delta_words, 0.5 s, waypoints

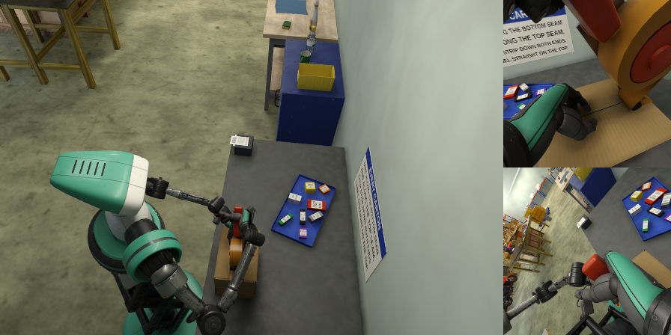R -71 1256 822, -87 26 42, 49 45 75, 0, tips 18 23 128, 19 35 75, 5 33 74, -8 28 72, -24 26 70. L -20 1462 770, -3 87 -50, -100 2 9, 8, tips 19 -30 122, 17 -64 124, 6 -43 72, -10 -41 65, -22 -39 58. Base. Camera 2457, 2 76 65, 100 -3 0

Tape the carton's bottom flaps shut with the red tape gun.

R right 2 up 1 away 5 tipaway 1t500508499i500500495m500500494r500501496l498499490 L up 1 tipaway 1 ccw 1 open 12t496509502i498492502m500500500r500500500l500500499 B500500500
